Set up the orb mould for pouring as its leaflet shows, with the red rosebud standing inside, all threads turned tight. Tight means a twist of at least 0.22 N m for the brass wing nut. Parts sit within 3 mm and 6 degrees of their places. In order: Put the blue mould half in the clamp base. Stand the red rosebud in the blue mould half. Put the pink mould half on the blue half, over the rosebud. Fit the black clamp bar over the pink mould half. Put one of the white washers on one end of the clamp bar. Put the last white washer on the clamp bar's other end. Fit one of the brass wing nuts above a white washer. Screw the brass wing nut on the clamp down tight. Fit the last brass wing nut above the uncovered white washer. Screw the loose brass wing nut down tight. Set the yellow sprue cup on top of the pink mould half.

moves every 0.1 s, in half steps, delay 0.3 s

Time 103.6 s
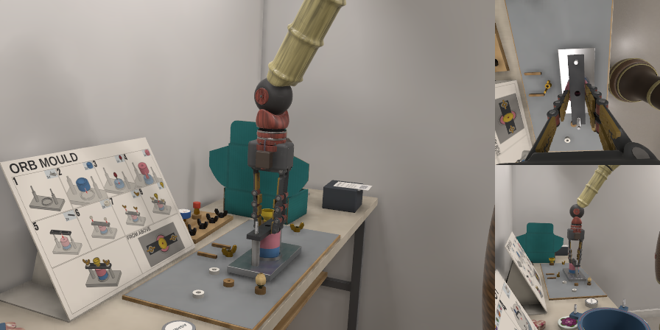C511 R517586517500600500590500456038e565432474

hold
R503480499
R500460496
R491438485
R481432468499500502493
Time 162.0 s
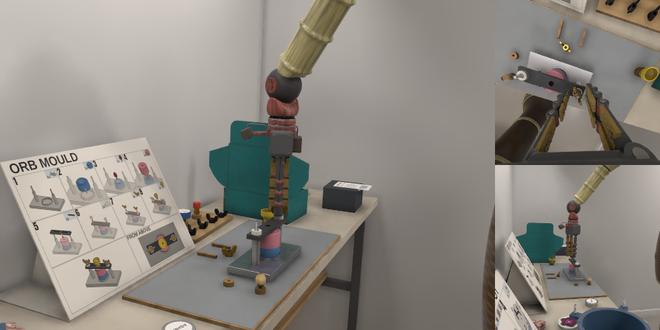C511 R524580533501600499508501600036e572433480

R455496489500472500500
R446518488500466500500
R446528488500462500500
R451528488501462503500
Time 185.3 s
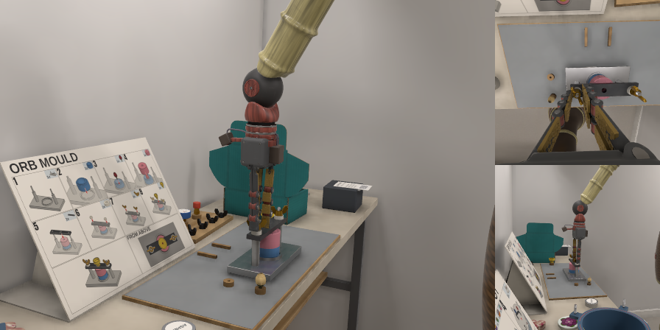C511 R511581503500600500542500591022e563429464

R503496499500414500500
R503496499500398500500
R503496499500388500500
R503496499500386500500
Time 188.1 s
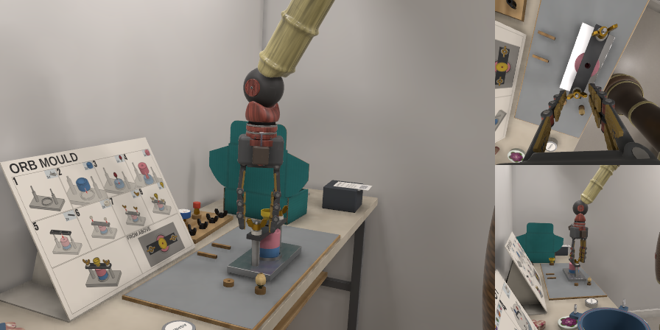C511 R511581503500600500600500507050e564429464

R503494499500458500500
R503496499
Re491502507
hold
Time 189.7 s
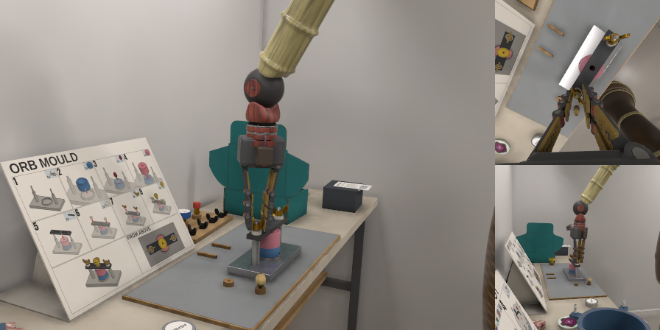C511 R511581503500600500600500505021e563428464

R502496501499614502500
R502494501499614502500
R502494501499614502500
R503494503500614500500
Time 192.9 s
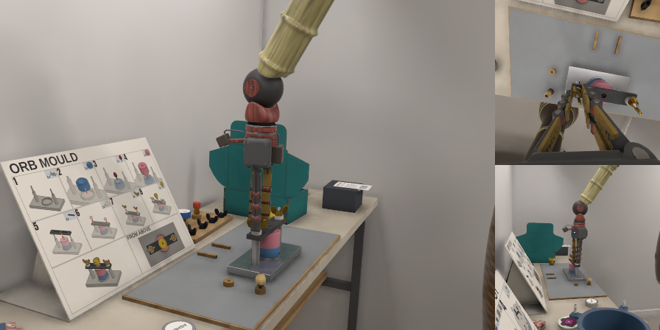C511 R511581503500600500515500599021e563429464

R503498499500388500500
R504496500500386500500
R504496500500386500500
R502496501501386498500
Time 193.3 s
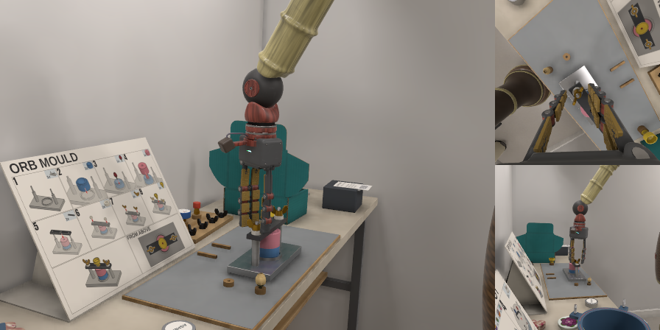C511 R511581503500600500432500573050e563429464

R503496499501388498500
R503496499500388500500
R503496499500386500500
R504496500500386500500
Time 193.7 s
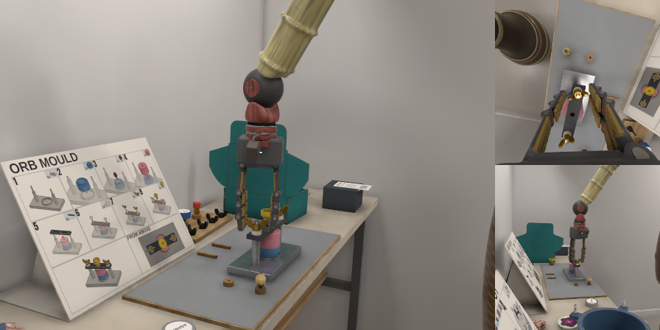C511 R511581503500600500400500499050e563429464

R503496499500388500500
R502496501501388498500
R502496501503386499500
R503496499502386501500
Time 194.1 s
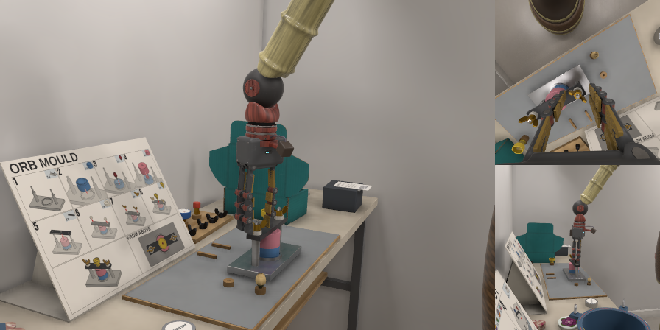C511 R511581503500600500426500433050e563429464

R505496498500388500500
R504496500500388500500
R502498501501388498500
R502498501501386498500
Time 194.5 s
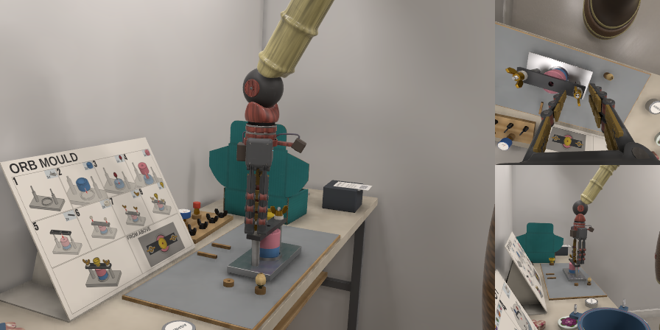C511 R511581503500600500499500400050e563429464

R503496499500386500500
R503496499500388500500
R503496499500388500500
R503496499500386500500
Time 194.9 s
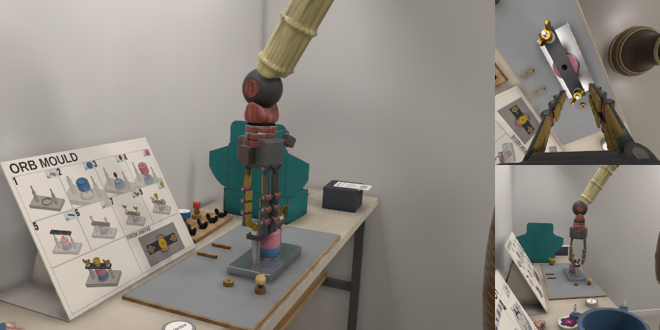C511 R511581503500600500573500431050e563429464

R503496499502386501500
R503496499502390501471
R503496497500406500500
R503496499500426500500
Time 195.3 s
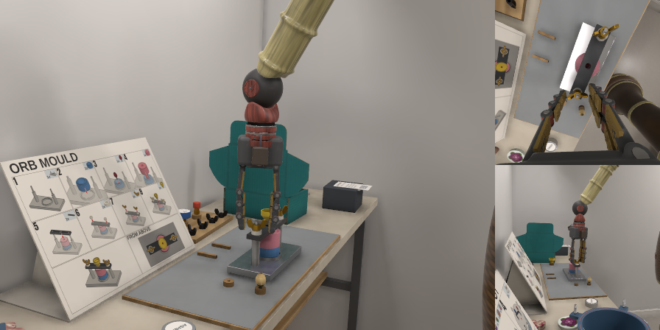C511 R511581503500600500599500517050e563429464

R504496500500458500500
hold
hold
hold
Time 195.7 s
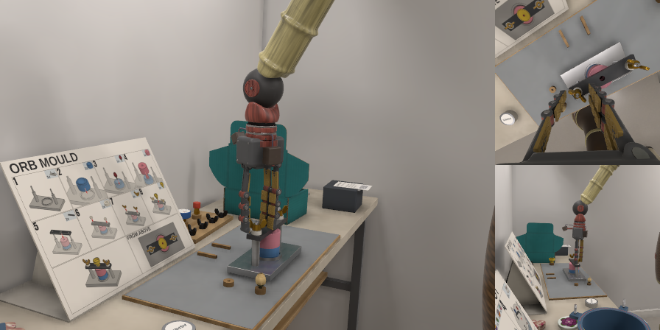C511 R511581503500600500577500564047e563429464

R498496499
hold
hold
hold
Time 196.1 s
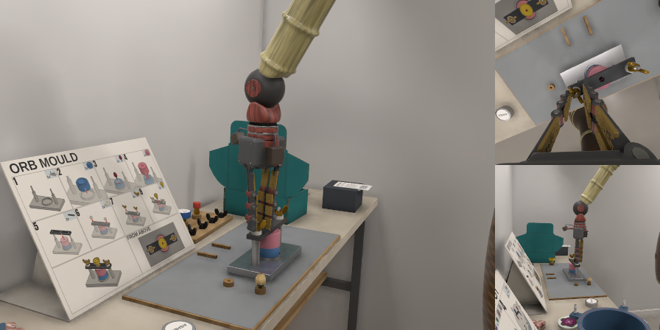C511 R512581503500600500575500566022e563429464

hold
R503496499500528500500
R503496499500558500500
R503496499500584500500
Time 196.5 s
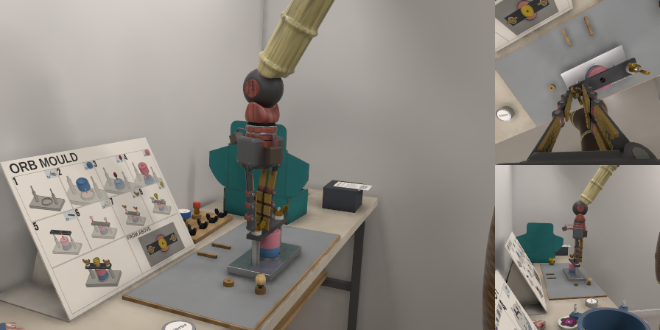C511 R511581503500600500575500566022e563429464

R503496499499600502500
R503496499501610503500
R503496499499612502500
R501496498500612500500
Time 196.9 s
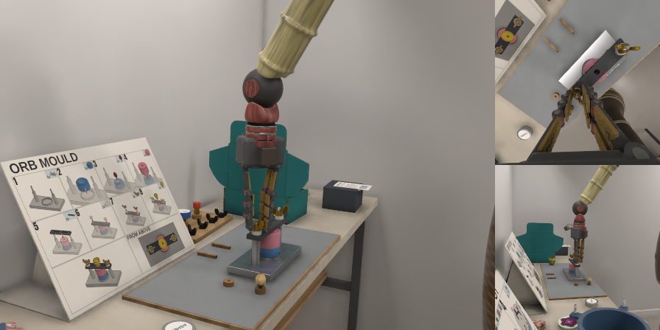C511 R511581503500600500597500526022e563429464

R500496500500612500500
R502496501499612502500
R502496501499612502500
R504496502499612502500
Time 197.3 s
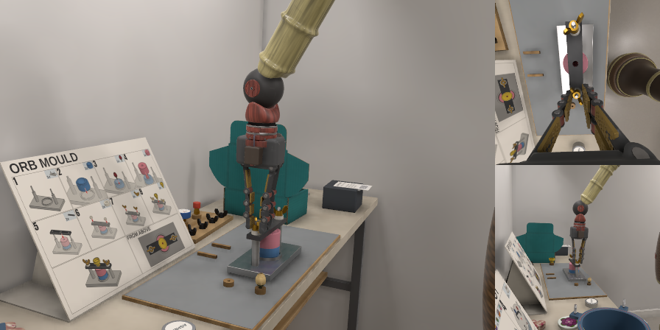C511 R511581503500600500579500439022e563429464

R504496502500612500500
R504496502500612500500
R504496502499612502500
R504496502499612502500
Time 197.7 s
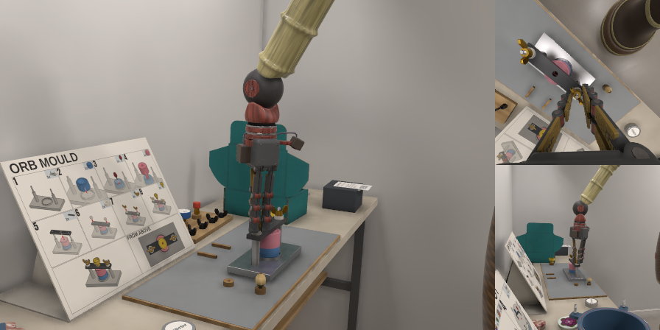C511 R511581503500600500521500402022e563429464

R504496500500614500500
R504496500500614500500
R504496500499612502487
R504496500499612502500
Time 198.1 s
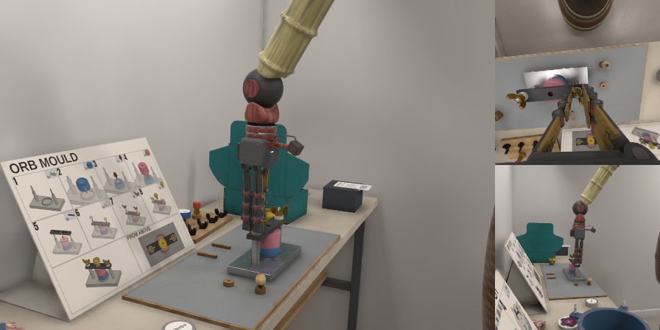C511 R511581503500600500443500418022e563429464

R504496500499608502500
R505496498500594500500
R505496498500576500500
R503496497500556500500
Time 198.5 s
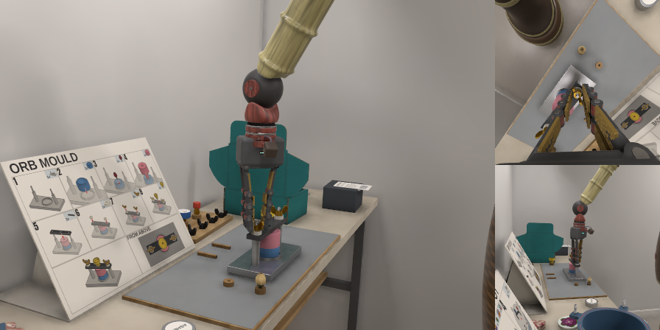C511 R511581504500600500400500495020e563429464

R503496497499542502500
R503496499499534502500
R503496499500534500500
R503496499500534500500
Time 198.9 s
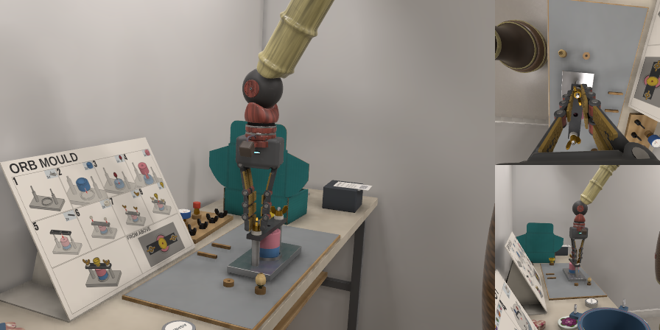C511 R511581503500600500407500536016e563429464

R503496499500534500500
R503496499500534500500
R503496499500534500500
R503496499502534501500
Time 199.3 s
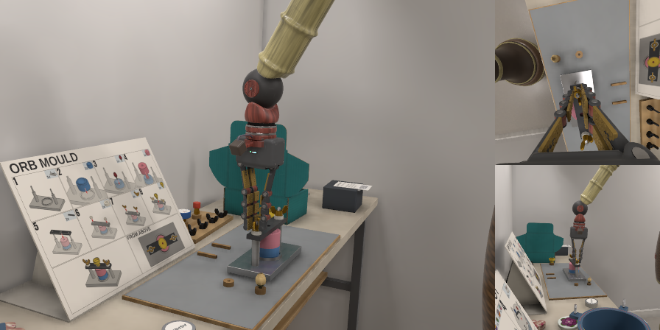C511 R511581503500600500418500558016e563429464

R503496499501534503500
R503496499499534502500
R503496499500534500500
R503496499500534500500
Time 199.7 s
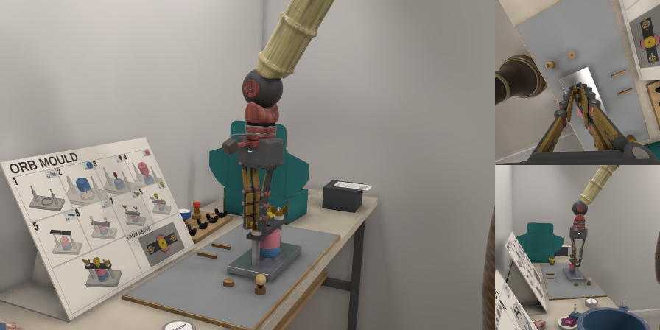C511 R511581503500600500438500578016e563429464

R503496499502534501500
R503496499501534503500
R503496499499534502500
R503496499500536500500
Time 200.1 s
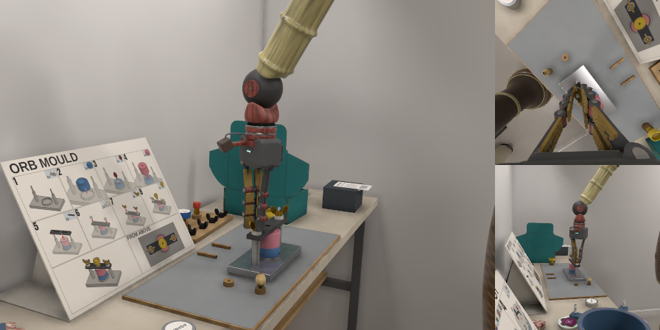C511 R511581503500600500456500590016e563429464

R503496499502534501500
R504496500502526501500
R504496500502520501500
R503496499500500500500
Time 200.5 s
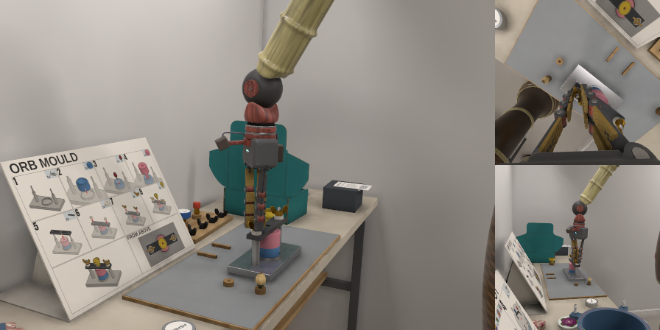C511 R511581503500600499478501598016e563429464

hold
hold
hold
hold
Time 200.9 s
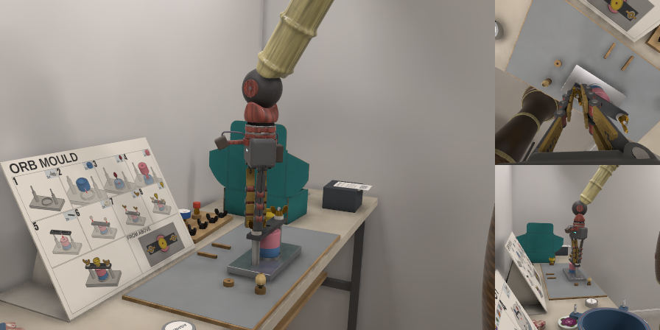C511 R511581503500600499484501599016e563429465

R503496499502500501520
hold
hold
hold
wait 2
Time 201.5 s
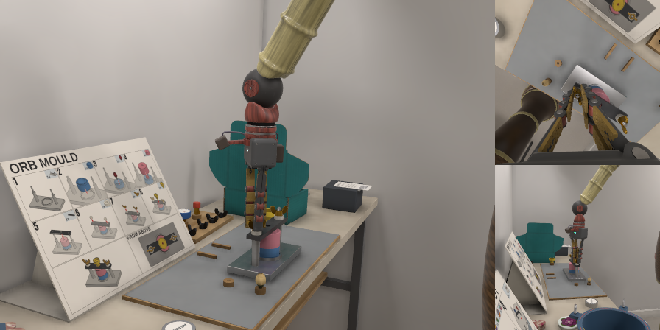C511 R511581503500600499484501599016e563429465

hold
hold
hold
hold
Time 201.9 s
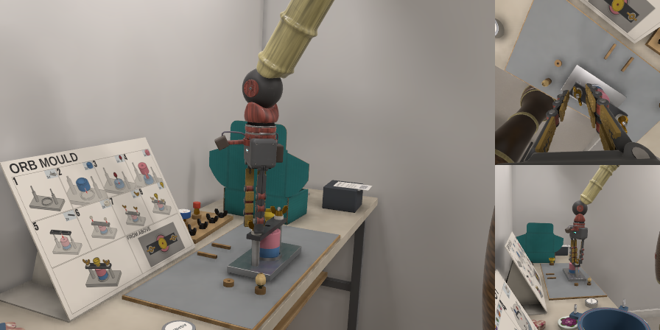C511 R511581503500600500484500599036e563429464

R504476500500502500500
R504454502499502502500
R502426510499508506500
R507412518500514511518
R510414543500518515500
R514434565497522516500
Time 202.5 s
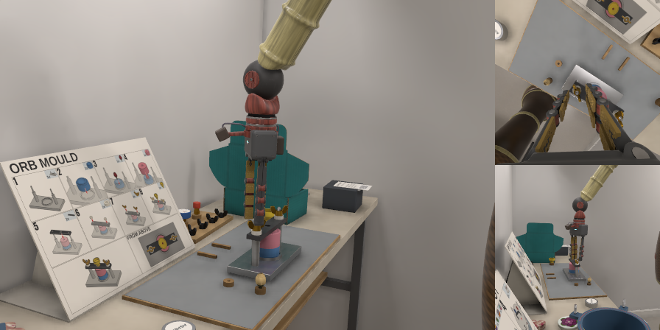C511 R511574504498600499487500599036e567423463

R517464588498524519500
R518488601500526522500
R521506604501528522500
R522516603505530524500
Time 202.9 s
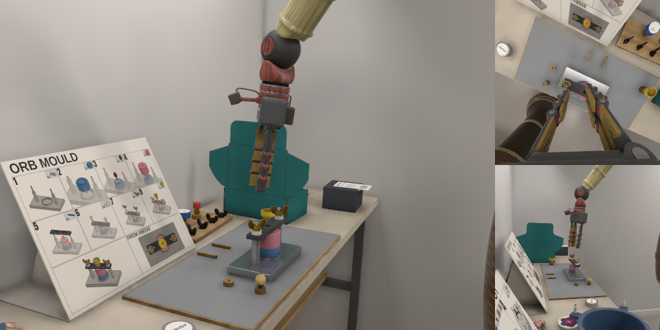C511 R513560517486599500502500600040e576416466

R521524598507530525500
R522530596507532525500
R520536596509532525500
R519540597511530524500
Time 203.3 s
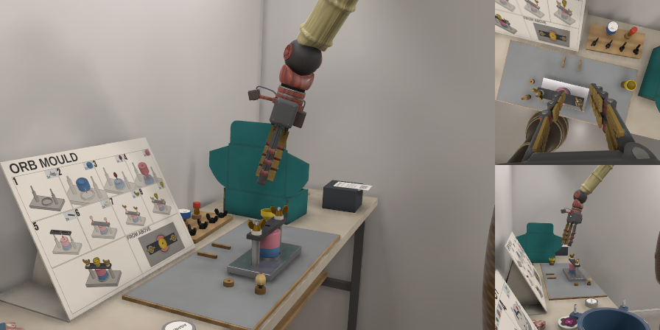C511 R516563536472596505520501598054e581419474

R520544596512530523500
R521546594511528520500
R520548591512526518500
R518550586513524516500
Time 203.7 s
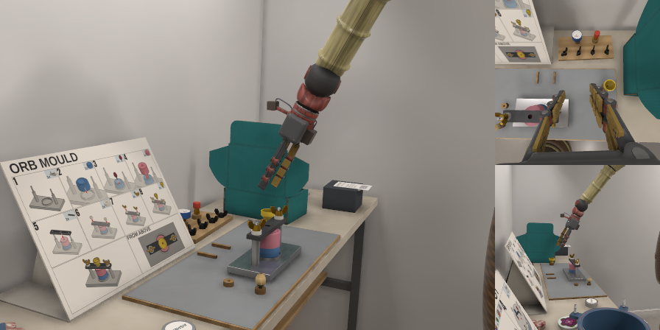C511 R520572559458588520544501590054e588434485

R515548572512520514500
R513542556509516510500
R508532532506510507500
R503524512
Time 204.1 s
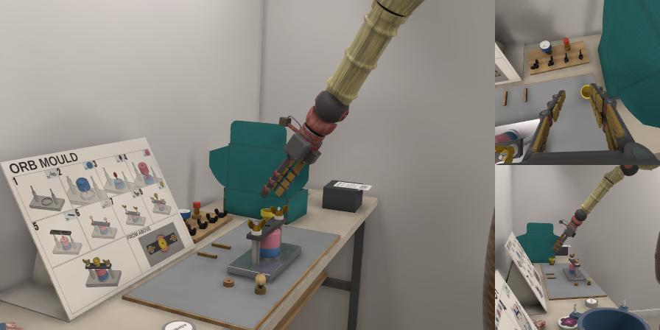C511 R523582576453582532557501582054e591447489

R502512501504502502500
hold
hold
hold
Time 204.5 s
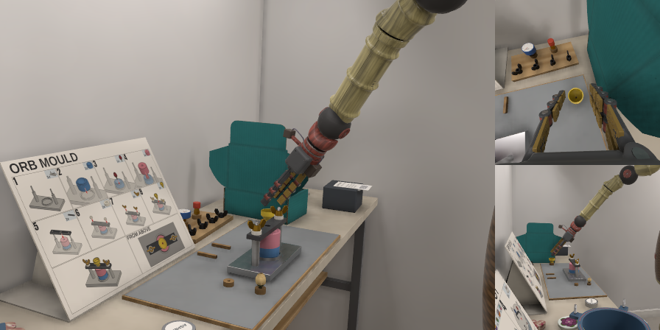C511 R524589583452579538562500579054e593460490

hold
hold
hold
R502498496
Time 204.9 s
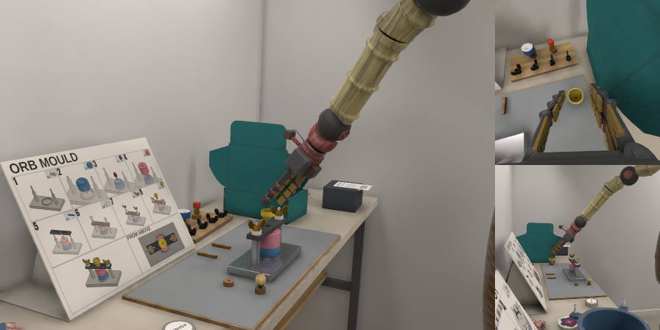C511 R524589583452579538562500578054e593461490

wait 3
R494508498
R488518497
R491528496500498500500
R496524498
R502520496
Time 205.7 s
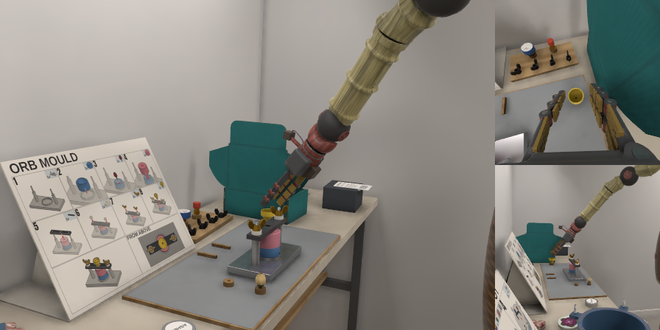C511 R524590583452579538562500578054e593462490

R502512496
hold
hold
R503496497
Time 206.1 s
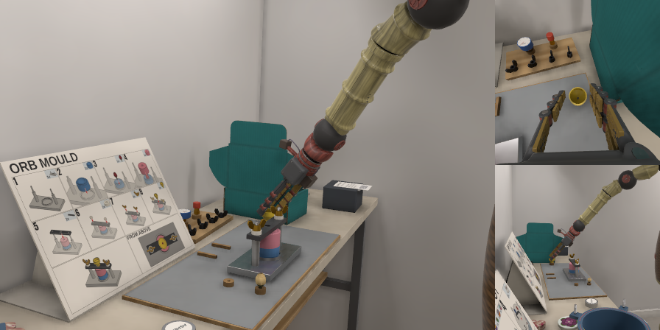C511 R522596583452579538561500579054e592467491

R503496497500500500480
hold
hold
hold
hold
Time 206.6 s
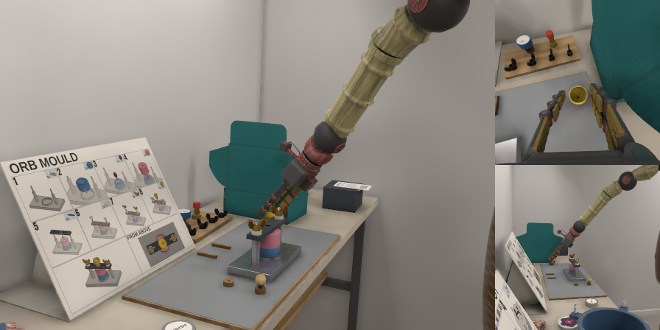C511 R522597583452579538561500579054e592468491

hold
hold
hold
hold
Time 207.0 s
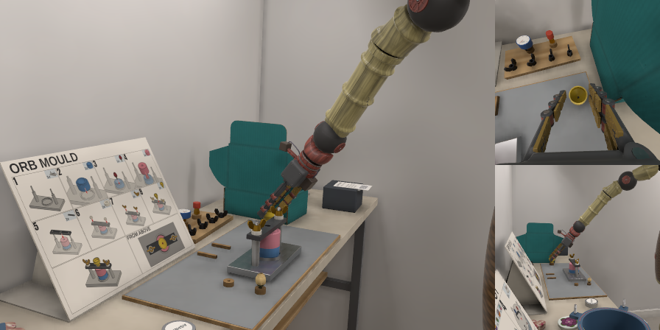C511 R522597583452579538561500579047e592468491

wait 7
R503478497
R503456497
R501430487500498500500
R502418470500496500500
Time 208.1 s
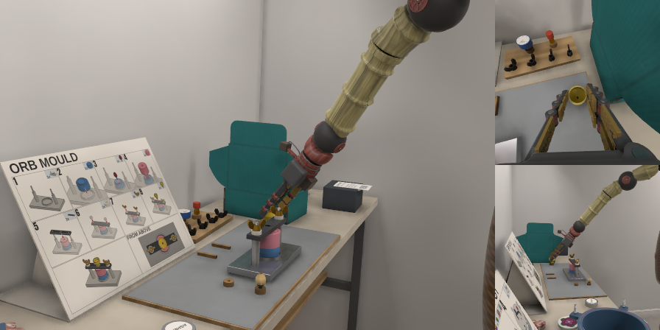C511 R522597583452579538561500579039e592468491

R500416450500494500500
R498426428498492499500
R497438414498490499500
R495446409498488499500
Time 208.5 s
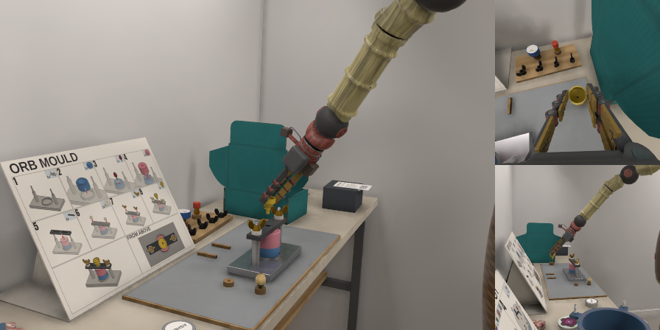C511 R522583579451579538560499580039e594452485

R495456404497488501500
R497460401497488501500
R498468397498488499500
R496470396500488500500
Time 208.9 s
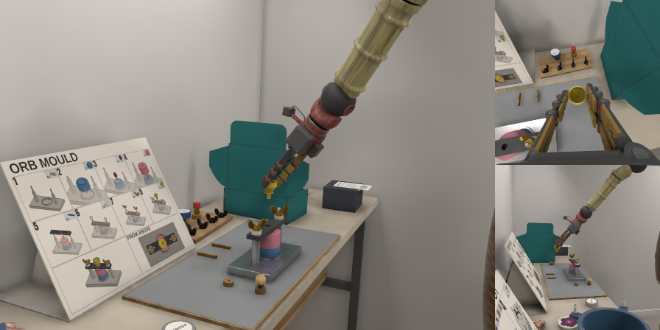C511 R521571564449579535555499583039e595442477

R494480395500488500500
R494486395497488501500
R497500399497490501500
R498516408498492499500e500502463
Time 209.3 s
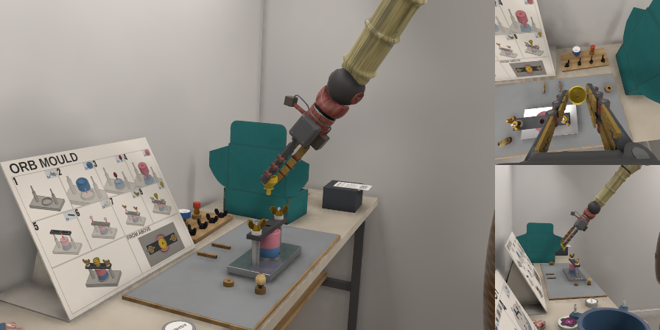C511 R520564543446579531549499587039e599434463

R499534430498492499500e488512486
R499544456e480520507
R502542479e483522514
R503528493500498500500
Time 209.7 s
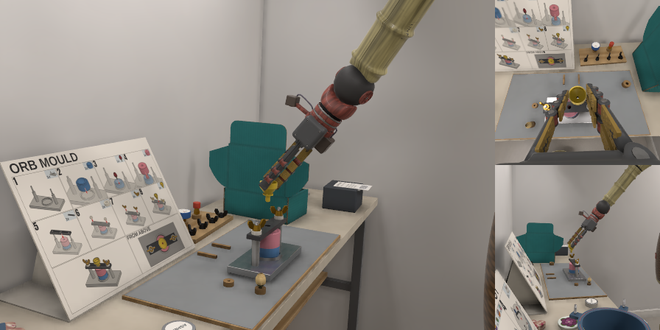C511 R518565521444579526542499591039e601432450

R503510497
hold
hold
hold
